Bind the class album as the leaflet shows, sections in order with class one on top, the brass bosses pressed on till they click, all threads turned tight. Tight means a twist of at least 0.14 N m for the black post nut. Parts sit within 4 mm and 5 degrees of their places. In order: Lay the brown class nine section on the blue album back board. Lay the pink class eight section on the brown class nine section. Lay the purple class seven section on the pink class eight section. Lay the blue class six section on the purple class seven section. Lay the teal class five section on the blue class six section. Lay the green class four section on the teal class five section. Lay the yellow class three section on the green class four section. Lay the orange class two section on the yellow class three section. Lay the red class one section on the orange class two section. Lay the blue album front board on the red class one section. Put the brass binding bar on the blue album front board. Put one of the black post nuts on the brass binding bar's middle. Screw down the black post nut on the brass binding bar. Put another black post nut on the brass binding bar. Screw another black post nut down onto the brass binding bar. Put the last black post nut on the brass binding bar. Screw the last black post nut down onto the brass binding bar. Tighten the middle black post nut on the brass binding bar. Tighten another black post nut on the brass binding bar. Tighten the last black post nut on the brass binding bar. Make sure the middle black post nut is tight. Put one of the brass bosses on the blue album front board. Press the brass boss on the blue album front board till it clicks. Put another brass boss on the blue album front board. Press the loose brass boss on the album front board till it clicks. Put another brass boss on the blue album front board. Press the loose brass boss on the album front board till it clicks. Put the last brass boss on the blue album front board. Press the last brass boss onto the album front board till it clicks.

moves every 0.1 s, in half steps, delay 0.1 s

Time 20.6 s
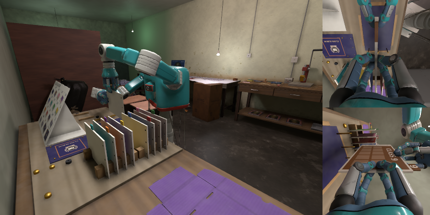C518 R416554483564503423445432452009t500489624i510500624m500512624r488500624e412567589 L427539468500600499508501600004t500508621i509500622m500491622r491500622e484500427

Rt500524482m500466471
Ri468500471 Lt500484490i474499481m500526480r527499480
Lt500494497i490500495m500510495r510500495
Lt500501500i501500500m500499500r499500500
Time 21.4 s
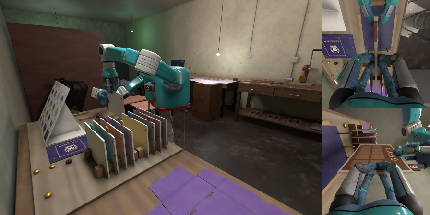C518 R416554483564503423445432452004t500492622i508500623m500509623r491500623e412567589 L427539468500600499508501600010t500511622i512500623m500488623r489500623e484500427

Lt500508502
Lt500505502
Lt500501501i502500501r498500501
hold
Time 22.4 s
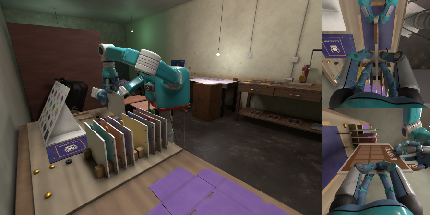C518 R416554483564504423446432451004t500493622i508500623m500509623r491500623e412567589 L427539468500600499508501600024t500518623i519500623m500481623r481500624e484500427

R504496502 L550468451
R501496503501500498500 L564474438
R496502509510500487500 L575492431e596500472
R489506517522500472500 L577510432e604500478
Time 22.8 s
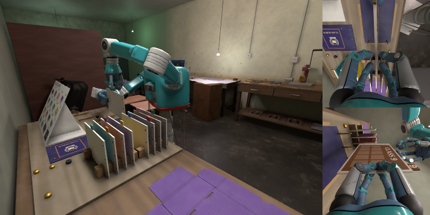C518 R416554484564504423445432451004t500493622i508500623m500509623r491500623e412567589 L436533458500600499508501600024t500518623i519500623m500481623r481500624e496499422

R479512524534500458500 L579518433
R473514530541500448500 L579518433
R474514533545500443500 L579518433
R473516534546500441500 L578520435
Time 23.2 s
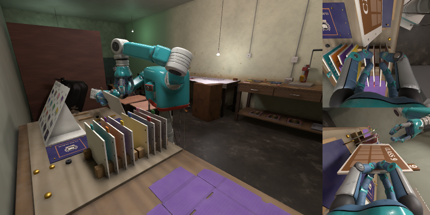C518 R412557488565503424430463439004t500492622i508500623m500509623r491500623e410567593 L453536443500600500508500600024t500518623i519500623m500481623r481500624e519500418

R473520534548500442500 L578520435
R473526534547500443500e488498525 L577520432
R475534535544500449500 L571522438
R475542535545502453500 L562526448
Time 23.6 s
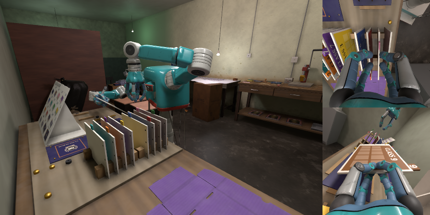C518 R406562495566501425426518435004t500492622i508500623m500509623r491500623e408567598 L470541429500600500508500600024t500518623i519500623m500481623r481500624e541500422

R478546534543502457500 L541530467
R480544533540502460500t500523483i467501470 L519532484
R482534527533500468500 L506520496
R488526519524500477500 L503506499
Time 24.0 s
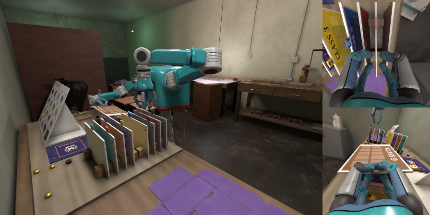C518 R400572503566504425438559449004t500492622i508500623m500509623r491500623e407568603 L479548421501600500508500600024t500518623i519500623m500481623r481500624e551499426

R496510509512500487500
R500502504
R502496501500500500500
hold
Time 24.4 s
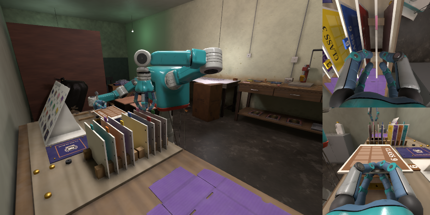C518 R399576505566505425445571456004t500492622i508500623m500509623r491500623e407568604 L479549421501600500508500600024t500518623i519500623m500481623r481500624e551499427

hold
R510488485497504501500 L501508503
R522482468497506503500 L501520503
R534486458 L502530501500498500500
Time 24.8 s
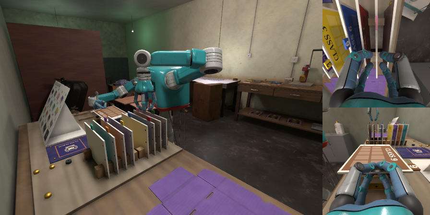C518 R399575504565505424444571457004t500492622i508500623m500509623r491500623e407568604 L479550421501600499508500600024t500518623i519500623m500481623r481500624e551499427

R540492456e507500477 L502530501
R538496459e509500478 L502528501
R530496469e510502480 L502524501t500496500i495500500m500503501r505500500
R521500480e508504486 L502516501t500495500m500504501r506500500
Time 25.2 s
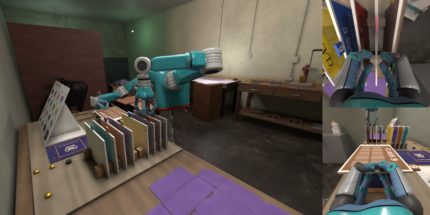C518 R406573495564506423443570457004t500492622i508500623m500509623r491500623e408568599 L479557421501600500507500600024t500518623i519500623m500481623r481500624e551500427

R511502489498502499500e505504493 L502508501t500495500i494500500m500505500r506500500
R504502495 Lt500495500i494500500m500506500r506500500
R503502499 Lt500495500i494500500m500506500r506500500
R502504501 L501498503t500495500i494500500m500506500r507500500
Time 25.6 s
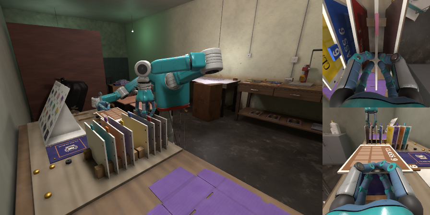C518 R409574492564505423443570457004t500492622i508500623m500509623r491500623e409568597 L479559421501600499507501600013t500513623i513500624m500486624r487500624e551499427

R501506503 Lt500500499i499500499m500507499r503500499
R501508503 Lt500494496i490500494m500510494r510500494
R500508500 Lt500484490i476500484m500523484r524500483
R500508500 Lt500476483i467500472m500532472r533500471
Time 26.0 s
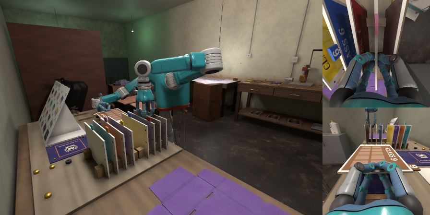C518 R409576492563505423443570457004t500492622i508500623m500509623r491500623e410569597 L479559421501600499507501600008t500511623i511500624m500490624r490500624e551499426

R502506501 Lt500476482i466500471m500533471r534500470
R502504501
R502500501 Lt500477483
Rt500522484i467501469m499466471r533501472
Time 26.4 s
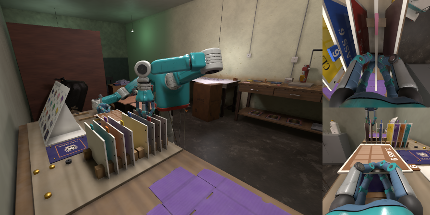C518 R409578492564505423443570457004t500492622i508500623m500509623r491500623e411570596 L479560421501600499507501600004t500508622i509500623m500491623r491500623e551500426

hold
R502498501
R502504501504500502500
R502512501506500502500
R502514501505500504500
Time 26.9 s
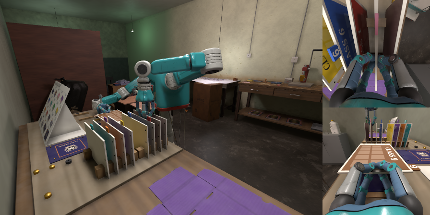C518 R409579492564506423442570458004t500493622i508500623m500509623r491500623e411570596 L479560421501600499507501600004t500508622i509500623m500491623r491500623e551499426

R502514501505500504500
R503508499508500507500
R503500499511500509500 L502494501
R504496500513500510500i467501469m499465470r534501471 L502474501
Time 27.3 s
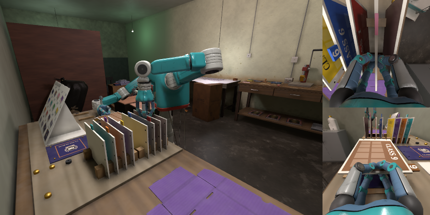C518 R409582492563509423441570460004t500493622i508500623m500510623r491500623e411570596 L479560421501600499507501600004t500508622i509500623m500491623r491500623e551499427

R505496498513500512500t500516489i473501478m499472479r527501480 L502450501
R503498497510498508500t500506497i489500494m500489494r511500494 L499426502
R503498499510498506500t500499500i501500500m500500499r500500499 L494412509
R500500500514500512500t500498500i502500500m500501499r499500499 L477422530
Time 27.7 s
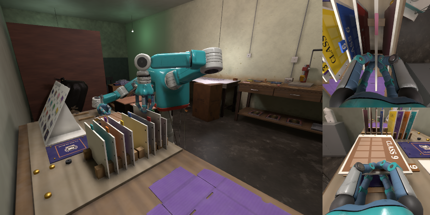C518 R409582492562520424436568465005t500493622i509500622m500511624r489500624e408567597 L479550421500600499507501600004t500508622i509500623m500491623r491500623e551499427

R499500502520500519500t500497500i503500500m500502499r498500499 L457444552
R497500503524500521500t500496500i504500500m500503499r497500499 L445470566
R496500505526500521500t500493500i506500500m500503499r497500499 L438488572
R495500507525500523500t500493501i506500501m500503499r497500499 L437498576
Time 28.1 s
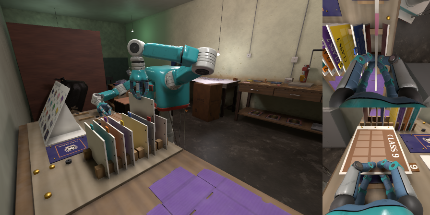C518 R409583492559536428429565474012t500490622i512500622m500515624r485500623e405561598 L471538431500600499507501600003t500508622i509500623m500491623r491500623e541500422

R495500507522500520500i503500501 L437500576e409498485
R491498511514500512500t500499501r499500500 L437498576
R485494520t500496500i504500500m500505500r496500500 L436496573500496500500
R484482524m500504500e488486519 L432496572502492501500
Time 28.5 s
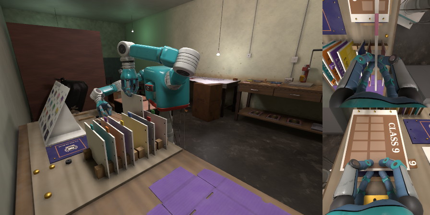C518 R408584494553555435420558483021t500483623i517500623m500518623r483500623e401553598 L457539447501600499507501600003t500508622i509500623m500491623r491500623e521500419

R483470521496498500500m500502500r497500500 L428496566502492501500
R488454514478494511500 L429496553499498502500
R493444508458490518500 L430498540499504502500
R495446502445488525500 L443498524500508500500
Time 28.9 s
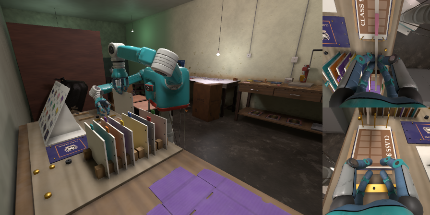C518 R404578498553552433419554478028t500480623i520500623m500521623r479500623e399551602 L441539460501600499503500600003t500508622i509500623m500491623r491500623e499500421

R497454497437486528500 L459496511500508500500
R498456495434486529500 L480496502
R500456494434484529500
R506460490436482535500
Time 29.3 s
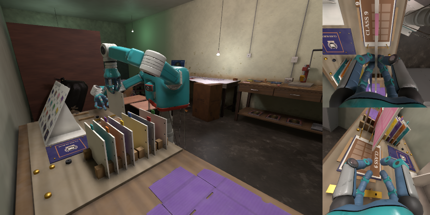C518 R402568497552530420414522453028t500479623i520500623m500521623r479500623e402561607 L431539464501600499507501600003t500508622i509500623m500491623r491500623e489501424

R511466483440482541500
R517468479443482544500 L502496501
R520470478446482547500e517504459
R522472479449484546500e513494458 Lt500478484i467501472r534501470
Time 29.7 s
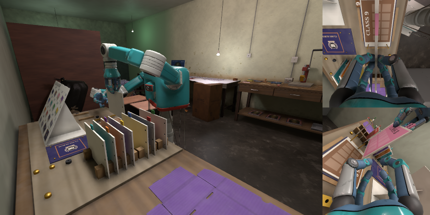C518 R404560494557509418422474443028t500479623i520500623m500521623r479500623e407568601 L431539464501600499507501600003t500508622i509500623m500491623r491500623e489501424

R518474482455484542500
R515478484465488533500
R511484489476492523500
R507492494487496512500
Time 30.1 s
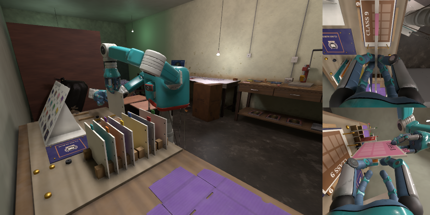C518 R408555490565501424442436450028t500479623i520500623m500521623r479500623e410566593 L431539464501600499507501600004t500508622i509500623m500491623r491500623e489501424

R503496499
hold
hold
R514500502501502498500
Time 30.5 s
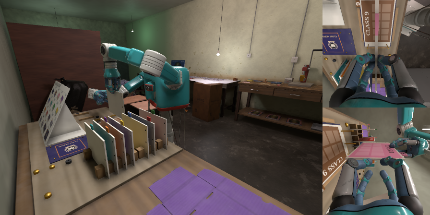C518 R409554489566500425446430453028t500479623i520500623m500521623r479500623e410565591 L431539464501600499508501600004t500508622i509500623m500491623r491500623e489501424

R525500502501504498500
R526500495501504498500
R521498487
R518498482
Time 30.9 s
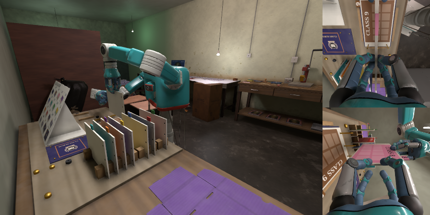C518 R413555488564499423445431454028t500479623i520500623m500521623r479500623e412568593 L431539464501600499508501600004t500508622i509500623m500491623r491500623e489501424

R519496480t500503500i496500500m500497500r503500500
R518496483t500504500i495500500m500496500r504500500
R514496486t500504500i495500500m500496500r504500500
Rt500504500i495500500m500496500r504500500 Li467501472m500533471r534501470
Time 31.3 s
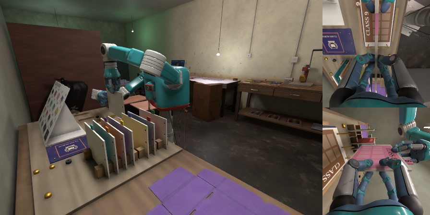C518 R416555484564499423444431454023t500482623i517500623m500518623r481500623e413568590 L431539464501600499507501600004t500508622i509500623m500491623r491500623e489501424

R503498497t500504500i495500500m500496500r504500500 Li467501472r534501470
R502498501t500504500i495500500m500496500r504500500 Li467501472r534501470
Rt500504500i495500500m500495500r505500500 Li467501472r534501470
Rt500504500i494500500m500495500r505500500 Li467501472r534501469
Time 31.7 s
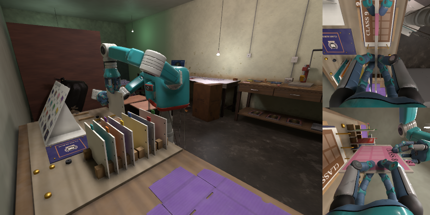C518 R416555483564499423444431454014t500487623i512500623m500514623r486500623e413568589 L431539464501600499507501600004t500508622i509500623m500491623r491500623e489501424

Rt500504500i494500500m500495500r505500500 Li467501472r534501469
Rt500501500i498500499m500498499r501500499 Li467501472r534501469
Rt500509495i484500490m500485491r515500491 Li467501472r534501469
Rt500518488i472500478m500472480r528500480 Li467501472m500533470r534501469
Rt500523482i465500468m500466470r534500471 Li467501472r534501469
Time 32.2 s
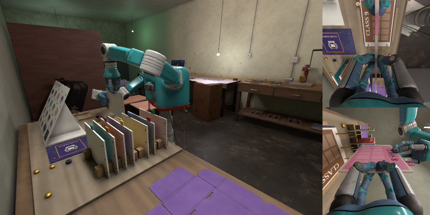C518 R416555483564499423444431454008t500490623i509500624m500511623r489500623e413568589 L431539464501600499508501600004t500508622i509500623m500491623r491500623e489501424

Ri466500470m500467472r532500473 Lt500483489i474501481m500527480r528501479
Rt500521484i467500470 Lt500494497i490501495m500510495r511501495
Lt500501500i501500500m500499500r499500500
Lt500502500i502500500m500498500r498500500
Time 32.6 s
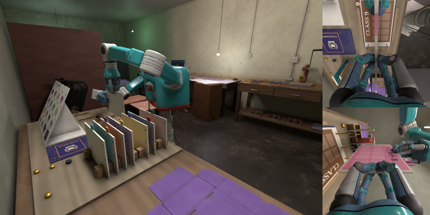C518 R416555483564499423444431454004t500492621i508500623m500510622r490500622e413568589 L431539464501600499507501600005t500509623i509500623m500490623r491500623e489501424

Lt500503499i503500499m500497499r497500499
Lt500503499i503500499m500497499r496500499
Lt500508500i508500500m500492500r492500500
Lt500508501m500494501r492500500
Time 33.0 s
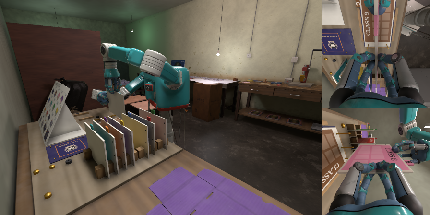C518 R416555483564499423444431454004t500492621i508500623m500510622r491500622e413568589 L431539464501600499507501600013t500513622i513500622m500487623r487500623e489501424

Lt500504501i505500500r495500500
Lm500498500r499500500
R502496501500500500500
hold
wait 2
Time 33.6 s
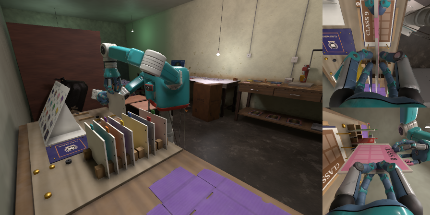C518 R416555483564500423445431454004t500493621i508500623m500510622r491500622e413568589 L431539464501600499507501600024t500519623i519500623m500481623r481500623e489501424

L505494498
L514482486
L528472468
L536468443
R502496501501500498500 L538474423
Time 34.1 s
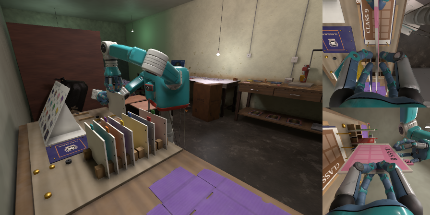C518 R416555483564500423445431454004t500493621i508500623m500510622r491500622e413568589 L434536460500600499507501600024t500519623i519500623m500481623r481500623e493500423

R498500504510500487500 L528490410
R495504507521500474500 L518508402500500500500
R490508509532500459500 L510518401e545510490
R487508510540500449500 L508520400e537506494
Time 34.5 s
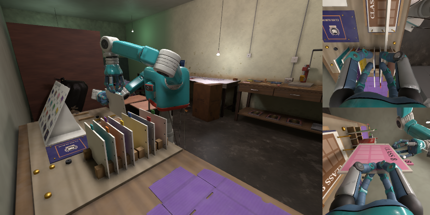C518 R416555484564500423440437450004t500493621i508500623m500510622r491500622e413568589 L440533444501600500507500600024t500519623i519500623m500481623r481500623e505501419

R487508512544500445500 L508518400
R488508513544500445500e488492513 L508518400499500502500
R490514513544500445500 L508520400
R488518513546500445500 L509520402
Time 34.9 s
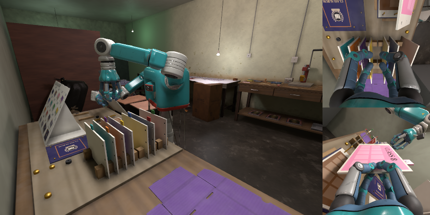C518 R413558486564499423424486437004t500492621i508500623m500510622r491500622e411567592 L441539420500600500507500600024t500519623i519500623m500481623r481500623e511503418

R490532515548500446500 L509522409
R493540517549502449500 L506526421
R495544517547502454500 L504532452
R496542516543502459500 L505532478
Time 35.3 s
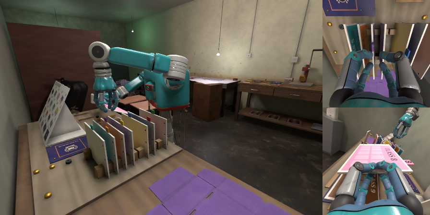C518 R410565489564501423428538442004t500492621i508500623m500510622r490500622e410567595 L443544400500600500508500600024t500519623i519500623m500481623r481500623e512506417

R497534512533502466500 L502518494
R496522509522502477500 L503504499
R500510506512500487500 L501498503
Rt500520485i467501469m501467471r531501474
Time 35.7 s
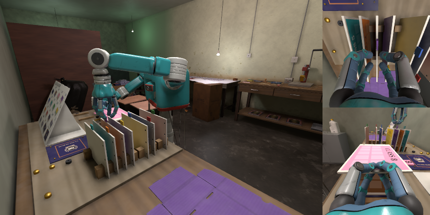C518 R409573492563505423441568456004t500492621i508500623m500510622r490500622e409569597 L443549397500600500508500600024t500519623i519500623m500481623r481500623e512507416

hold
R502496501
Ri467501469r531501473e496494500 L502498501
R502496501499500502500i467501469m501467471r531501474 L503508503
